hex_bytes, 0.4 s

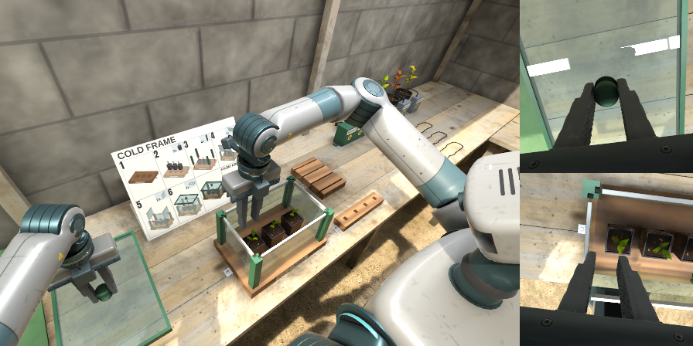R 11 544 427, -1 100 0, 81 1 58, 28. L -321 649 275, 0 100 0, 83 0 56, 29. Base. Camera 1612, 5 67 74, 100 -7 0

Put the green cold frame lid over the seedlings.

845C9A8137F87FB8E0C737BEBBA555803805B0ED9B800800800
